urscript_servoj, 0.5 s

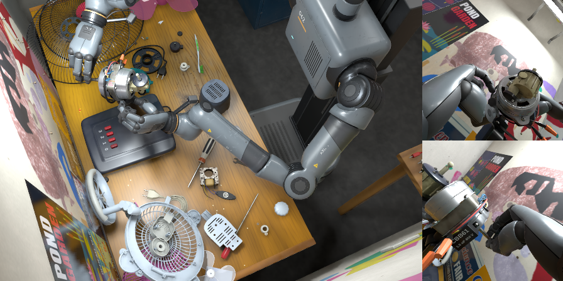R joints 82 50 -53 71 107 -43 -27, 766 -61 400, 36 37 -86, 46 73 50, 2, tips 16 37 123, 24 56 124, 6 55 124, -14 43 56. L joints 41 37 -41 103 117 41 -1, 698 23 370, 60 -75 27, -59 -65 -47, 3, tips 17 -33 107, 25 -61 109, 6 -44 75, -13 -40 66. Torso joints 593. Base. Camera 675 587 1384, -16 -35 -93, -94 33 4
servoj([1.4226, 0.8655, -0.9255, 1.2450, 1.8612, -0.7462, -0.4681]) # right
rq_move(250) # right
set_thumb([0.016, 0.037, 0.123]) # right
set_index([0.024, 0.056, 0.124]) # right
set_middle([0.006, 0.055, 0.124]) # right
set_ring([-0.014, 0.043, 0.056]) # right
servoj([0.7137, 0.6429, -0.7214, 1.7984, 2.0396, 0.7113, -0.0243]) # left
rq_move(248) # left
set_thumb([0.017, -0.033, 0.107]) # left
set_index([0.025, -0.061, 0.109]) # left
set_middle([0.006, -0.044, 0.075]) # left
set_ring([-0.013, -0.040, 0.066]) # left
set_torso([0.593])
set_base([0.000, 0.000, 0.0000])

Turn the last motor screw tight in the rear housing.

servoj([1.4229, 0.8650, -0.9254, 1.2452, 1.8620, -0.7470, -0.4678]) # right
rq_move(255) # right
set_thumb([0.020, 0.054, 0.117]) # right
set_index([0.023, 0.045, 0.120]) # right
set_middle([0.006, 0.050, 0.122]) # right
set_ring([-0.013, 0.043, 0.056]) # right
servoj([0.6984, 0.5926, -0.7021, 1.8030, 2.0979, 0.7673, 0.0287]) # left
rq_move(239) # left
set_thumb([0.017, -0.030, 0.108]) # left
set_middle([0.006, -0.044, 0.074]) # left
set_ring([-0.013, -0.040, 0.067]) # left
